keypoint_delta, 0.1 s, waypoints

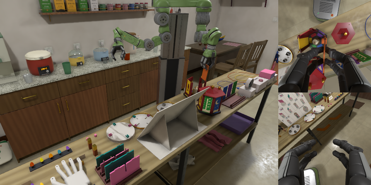R -176 424 1461, 5 71 -70, -98 15 9, 45, tips 18 -30 147, 18 30 147, -18 30 147, -18 -30 147. L 522 459 1312, -4 100 7, 97 2 26, 0, tips 18 6 146, 18 -8 147, -18 -8 146, -18 5 146. Base. Camera 709, 0 46 89, 100 0 0

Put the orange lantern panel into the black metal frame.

R499501500506497499497500500t500499500i500501499m500500499r500499499 L498503508507500492498500490t500488494i500520490m500518491r500481490 B500500500
